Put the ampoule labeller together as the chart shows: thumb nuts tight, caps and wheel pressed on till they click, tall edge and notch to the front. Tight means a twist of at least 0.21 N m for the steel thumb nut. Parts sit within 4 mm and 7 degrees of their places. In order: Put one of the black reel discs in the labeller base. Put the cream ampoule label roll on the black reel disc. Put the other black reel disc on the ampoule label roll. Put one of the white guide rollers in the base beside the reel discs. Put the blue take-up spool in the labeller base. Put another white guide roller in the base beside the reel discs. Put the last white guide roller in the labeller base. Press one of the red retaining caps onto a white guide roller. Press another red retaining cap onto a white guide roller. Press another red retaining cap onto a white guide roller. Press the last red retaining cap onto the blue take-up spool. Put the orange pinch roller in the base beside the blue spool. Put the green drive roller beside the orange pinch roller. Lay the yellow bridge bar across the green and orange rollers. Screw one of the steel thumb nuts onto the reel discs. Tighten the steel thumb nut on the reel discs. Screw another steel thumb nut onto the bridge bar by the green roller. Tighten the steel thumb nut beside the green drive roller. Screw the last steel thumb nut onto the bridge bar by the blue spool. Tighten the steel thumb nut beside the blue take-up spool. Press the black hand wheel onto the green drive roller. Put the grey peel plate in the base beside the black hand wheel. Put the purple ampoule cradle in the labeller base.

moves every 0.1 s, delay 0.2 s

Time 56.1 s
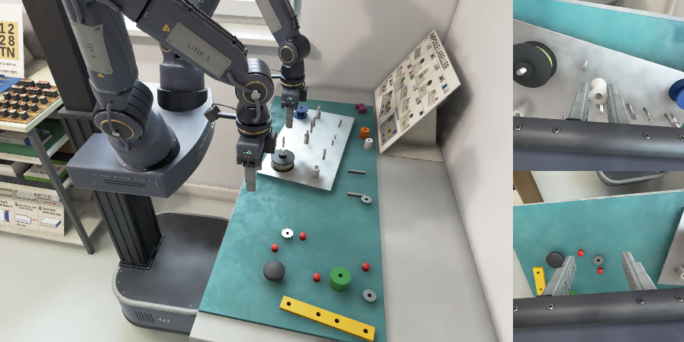C541 R499634399500600500520500598060e439525394 L525655484500600500516500599020e488532512

L496504497
L499501500
hold
hold
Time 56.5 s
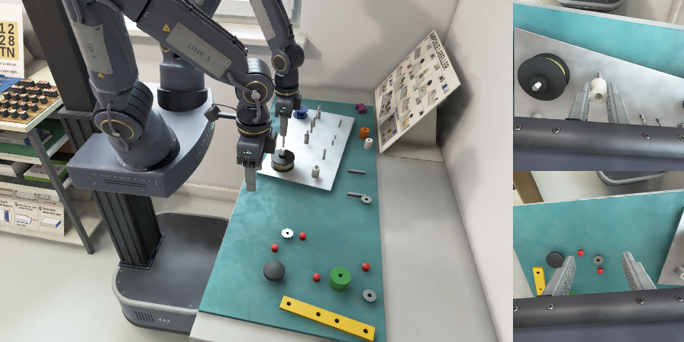C541 R499634399500600500520500598060e439525394 L521658480500600500516500599020e488534507

hold
hold
L500500501
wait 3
L499501502
L500502502
L500504502
L499504501
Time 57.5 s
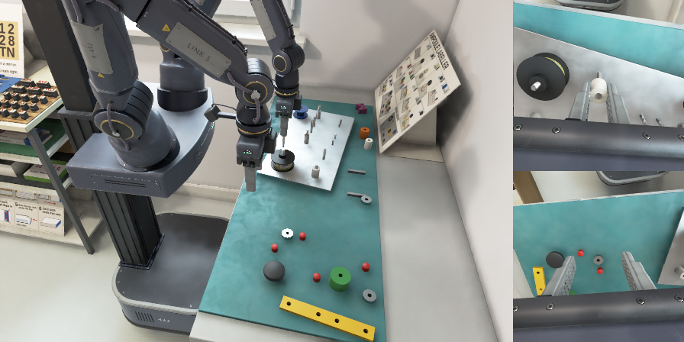C541 R499634399500600500520500598060e439525394 L522658480500600500516500599020e489534507

L499503500
L499502500
L499502501
L499502501
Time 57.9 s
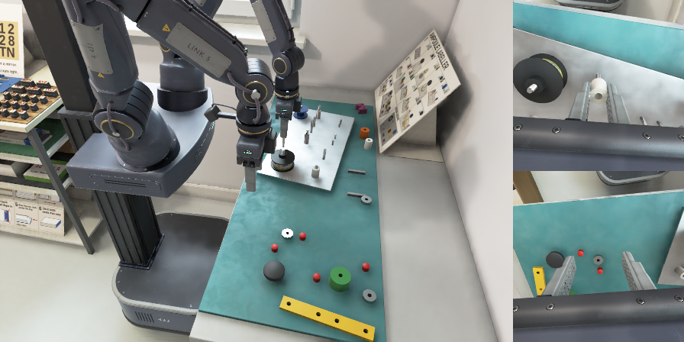C541 R499634399500600500520500598060e439525394 L522660480500600500516500599020e490535506

hold
hold
hold
L499505501
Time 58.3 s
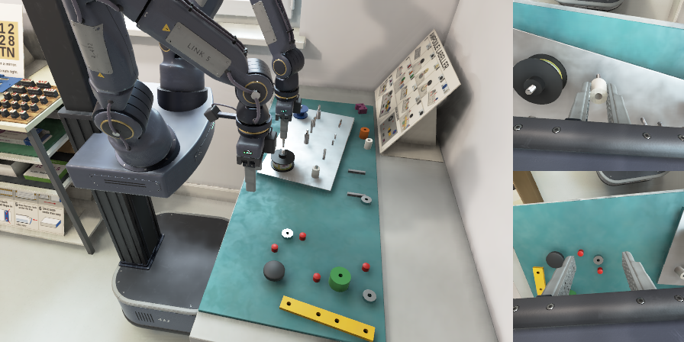C541 R499634399500600500520500598060e439525394 L522661480500600500516500599020e490535506

L499512501
L499517501
L499518500
L499514500
L499509500500500500514
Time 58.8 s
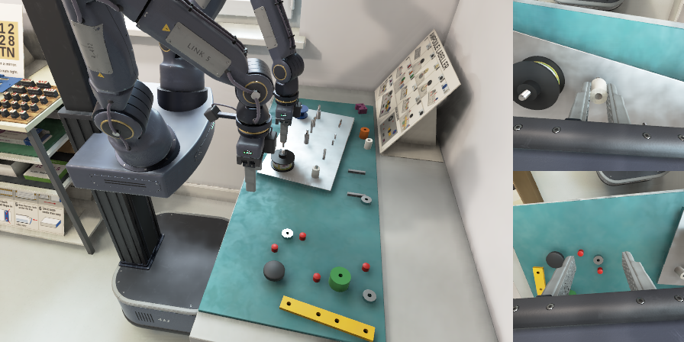C541 R499634399500600500520500598060e439525394 L522666480500600500516500599020e493538504

L499504501500500500507
hold
hold
hold
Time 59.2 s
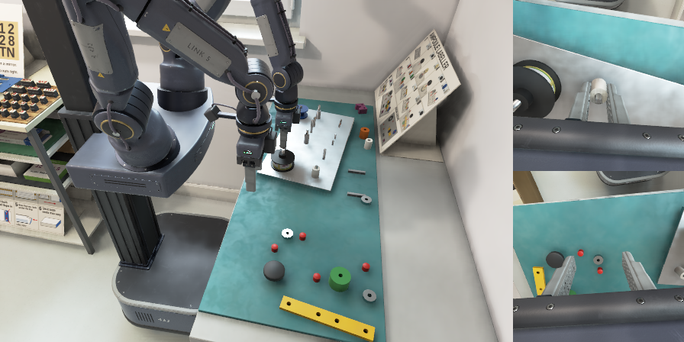C541 R499634399500600500520500598060e439525394 L522670480500600500516500599020e496541502

hold
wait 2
L500487500500500500504
L503474500500500500506
L519469501
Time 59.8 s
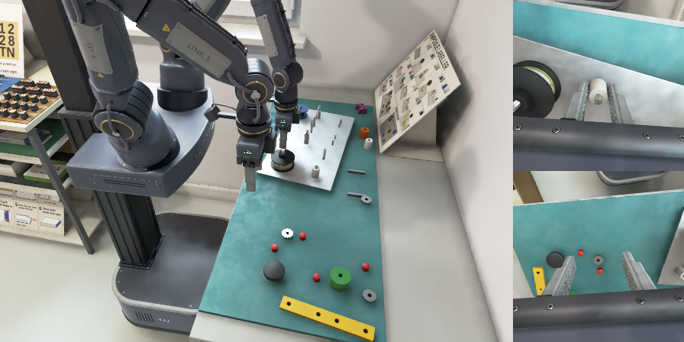C541 R499634399500600500520500598060e439525394 L522670480500600500516500599027e496541502

L538472502
L554480504
L562489504
L567496504
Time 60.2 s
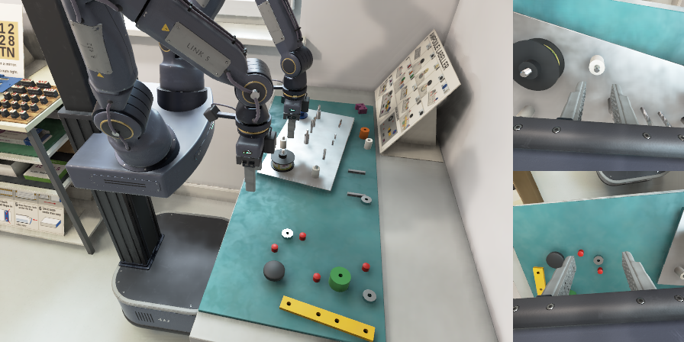C541 R499634399500600500520500598060e439525394 L530659481500600500516500599033e493537508

L568500504
L568504504
L566508503
L562513503
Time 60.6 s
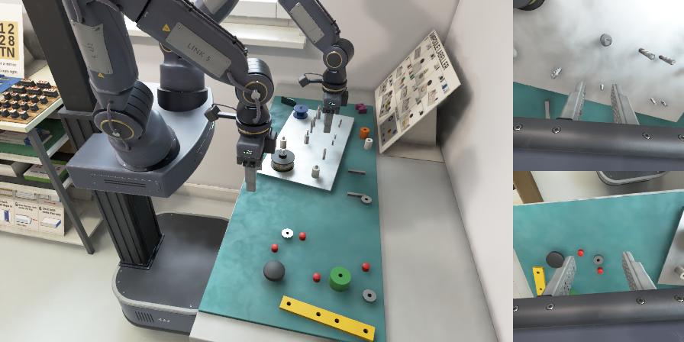C541 R499634399500600500520500598060e439525394 L559656482499600500516500599033e505547509

L555516503
L538517502
L521516501
L508509500
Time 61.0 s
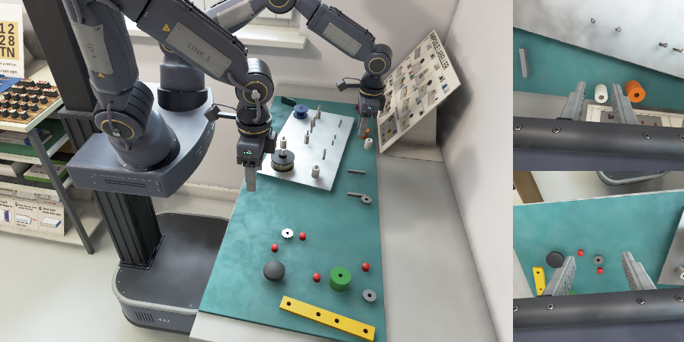C541 R499634399500600500520500598060e439525394 L585661483499600500516500599033e519569507

L502503500
hold
hold
L500509501
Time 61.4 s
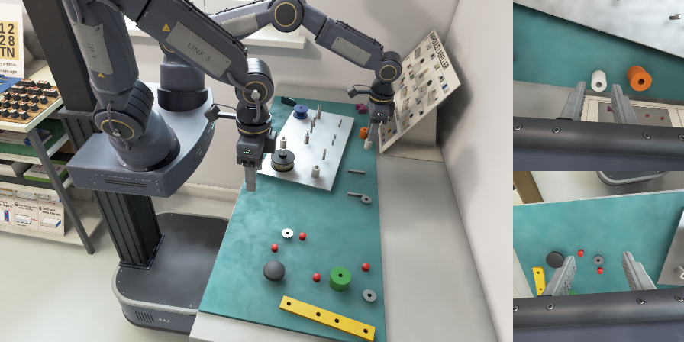C541 R499634399500600500520500598060e439525394 L591666484500600500516500599033e522577506

L500517501
L499520501
L500514501
L499507501
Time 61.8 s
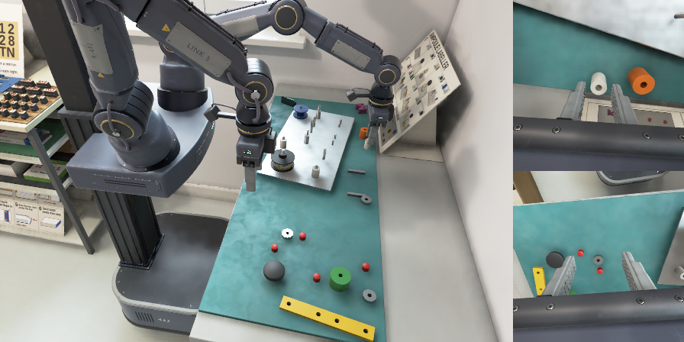C541 R499634399500600500520500598060e439525394 L591670484499600500516500599033e522580506

hold
L499499500
L499499500499500500467
hold
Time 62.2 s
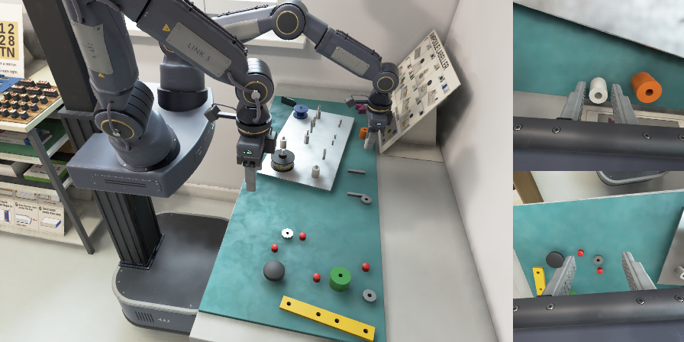C541 R499634399500600500520500598060e439525394 L591674484500600500516500599033e523582506

hold
hold
hold
hold
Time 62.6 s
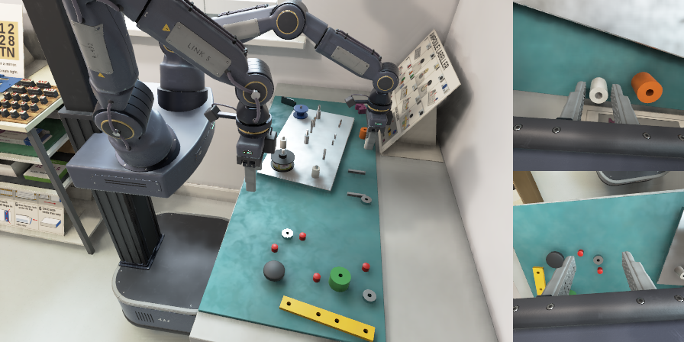C541 R499634399500600500520500598060e439525394 L591674484500600500516501599029e523582506

hold
hold
L496489499
L490477496
L475469488
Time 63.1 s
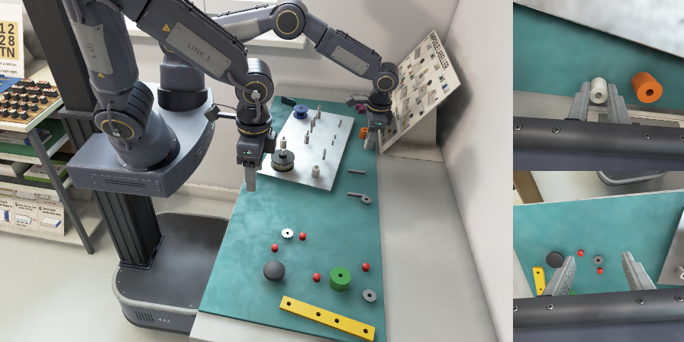C541 R499634399500600500520500598060e439525394 L591674484500600500516501599021e523582506

L459469480
L449472476
L445478474
L445485474
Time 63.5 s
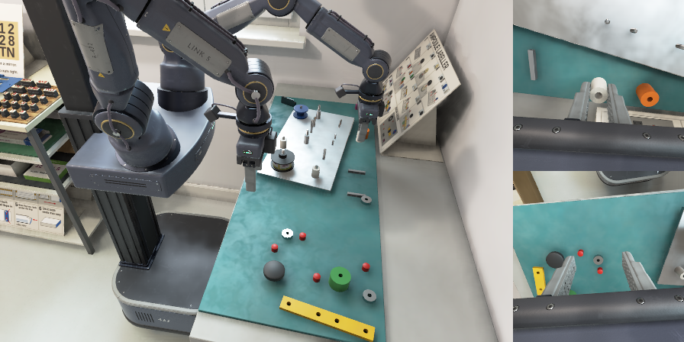C541 R499634399500600500520500598060e439525394 L579661477500600499516501599021e517567505

L449491476
L461498482
L474504489
L487506495
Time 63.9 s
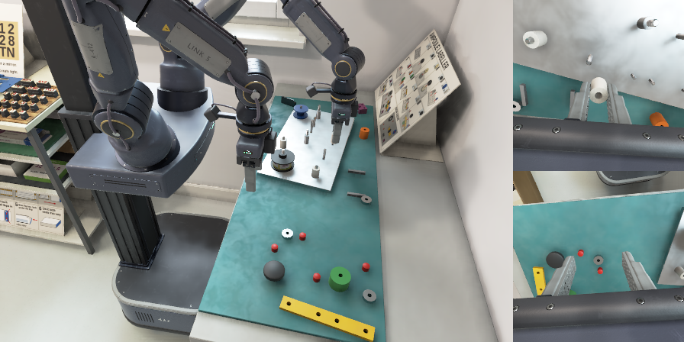C541 R499634399500600500520500598060e439525394 L557656467500600500516500599021e505550501

L495504498500500500500
L499502500
hold
hold
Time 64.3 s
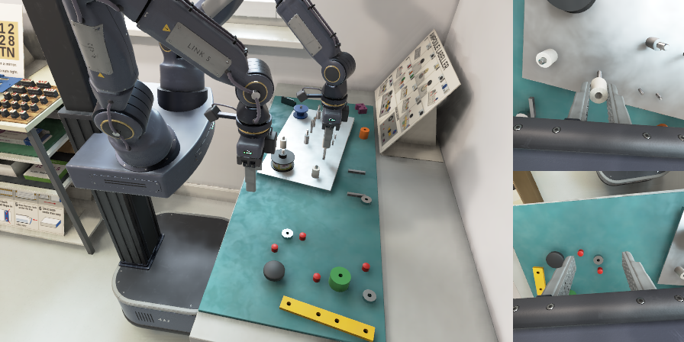C541 R499634399500600500520500598060e439525394 L552658464500600500516500599021e503549499

hold
L500500501
L500502501
L499504501
L499504501
L499503501
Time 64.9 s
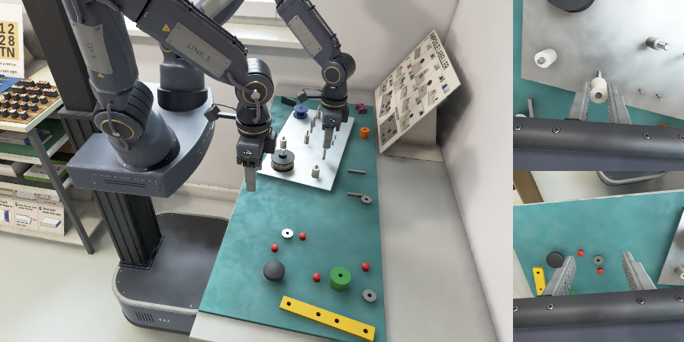C541 R499634399500600500520500598060e439525394 L553659465500600500516500599021e503549499

L499502501
L499501501
L499501501
hold
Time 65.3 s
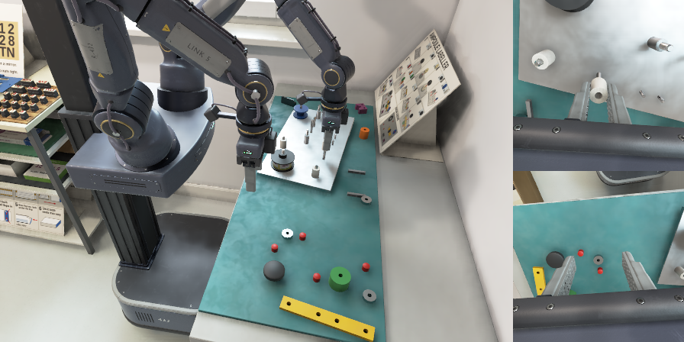C541 R499634399500600500520500598060e439525394 L552661465500600500516500599021e504550498

hold
hold
L499505501
L499512501
L499517500
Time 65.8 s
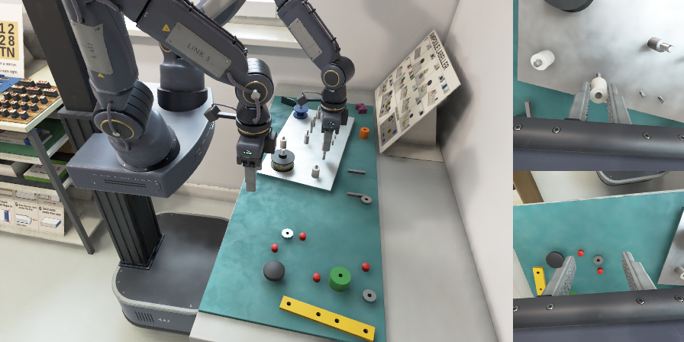C541 R499634399500600500520500598060e439525394 L552661465500600500516500599021e504550498

L500518500
L500514501
L499510501500500500514
L499504501500500500507
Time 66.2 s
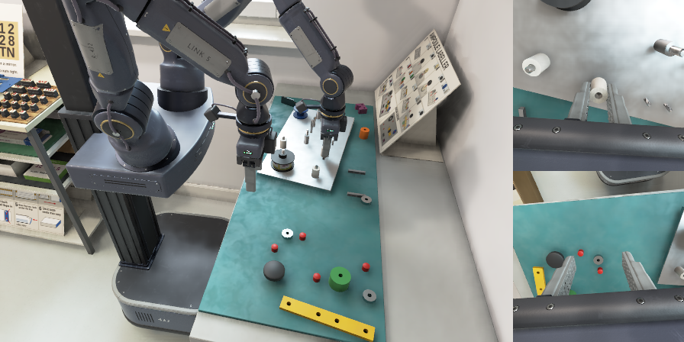C541 R499634399500600500520500598060e439525394 L552667465500600500516500599021e506554497

hold
hold
hold
hold
